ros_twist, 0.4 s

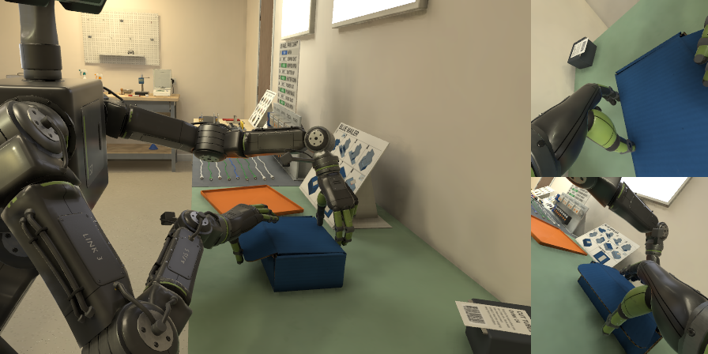R 421 46 83, 48 43 -77, 56 52 64, 96, tips 13 -11 122, 21 106 124, 4 106 125, -13 107 122, -28 103 103. L 616 61 87, 4 14 -99, -25 96 13, 82, tips 14 3 124, 23 -94 126, 6 -94 125, -10 -41 66, -22 -40 59. Base. Camera 274 -841 473, 19 95 -26, 98 -18 4

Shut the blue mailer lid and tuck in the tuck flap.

right_twist: {linear: {x: 0.034, y: -0.001, z: 0.032}, angular: {x: 0.00, y: 0.00, z: 0.00}}
right_gripper: {position: 0.096}
right_thumb: {thumb_x: -0.001, thumb_y: -0.009, thumb_z: -0.004}
right_index: {index_x: 0.000, index_y: 0.000, index_z: 0.000}
right_middle: {middle_x: 0.000, middle_y: 0.000, middle_z: 0.000}
right_ring: {ring_x: 0.000, ring_y: 0.000, ring_z: 0.000}
right_little: {little_x: 0.000, little_y: 0.000, little_z: 0.000}
left_twist: {linear: {x: -0.002, y: 0.001, z: 0.000}, angular: {x: 0.00, y: 0.00, z: 0.01}}
left_gripper: {position: 0.067}
left_thumb: {thumb_x: 0.002, thumb_y: -0.004, thumb_z: 0.000}
left_index: {index_x: 0.000, index_y: 0.000, index_z: 0.000}
left_middle: {middle_x: 0.000, middle_y: 0.000, middle_z: 0.000}
left_ring: {ring_x: 0.000, ring_y: 0.000, ring_z: 0.000}
left_little: {little_x: 0.000, little_y: 0.000, little_z: 0.000}
cmd_vel: {linear: {x: 0.000, y: 0.000}, angular: {z: 0.000}}
